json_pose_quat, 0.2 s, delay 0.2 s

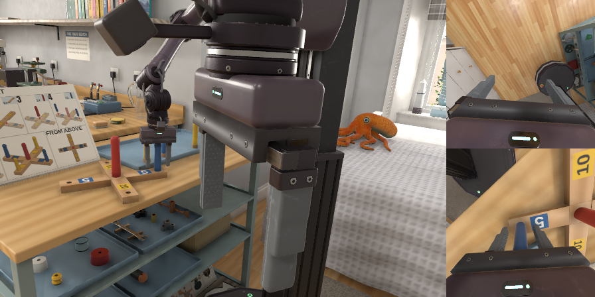R 258 -298 49, 0 0 -100, 100 -3 0, 54. L 375 520 284, 0 1 -100, 0 -100 -1, 110. Base. Camera 487 731 419, -39 -87 -29, -92 39 6
{"right": {"position": [0.258, -0.298, 0.049], "rotation": [0.001, 0.716, 0.698, 0.000], "gripper": 0.054}, "left": {"position": [0.375, 0.520, 0.284], "rotation": [0.003, -1.000, 0.001, 0.000], "gripper": 0.110}, "base": [0.000, 0.000, 0.000]}

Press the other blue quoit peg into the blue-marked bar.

{"right": {"position": [0.257, -0.299, 0.069], "rotation": [0.001, 0.719, 0.695, 0.000]}, "left": {"rotation": [0.004, -1.000, 0.001, 0.000]}}
